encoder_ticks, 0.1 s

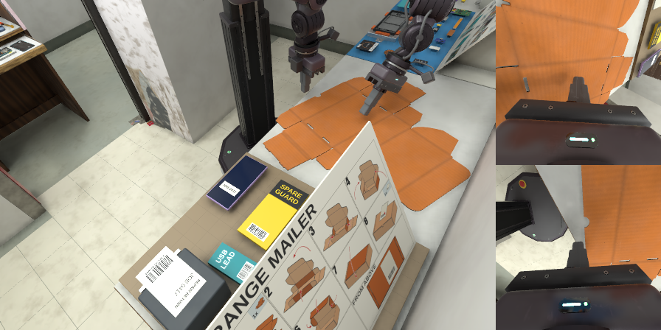R joints 96 4 -116 111 -64 -4 96, 318 22 41, 0 0 -100, 99 13 0, 0. L joints 73 52 -96 96 -45 10 140, 493 113 40, 7 -57 -82, 11 -81 57, 0. Torso joints 732. Base. Camera 995 -383 627, -62 17 -77, 39 92 -11
3135,2098,725,3308,1323,2005,3146,0,2876,2637,955,3143,1538,2165,3640,0,732,0,0,2048

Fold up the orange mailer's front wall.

3103,2088,699,3280,1343,1976,3129,1,2850,2612,951,3119,1562,2151,3629,0,732,0,0,2048
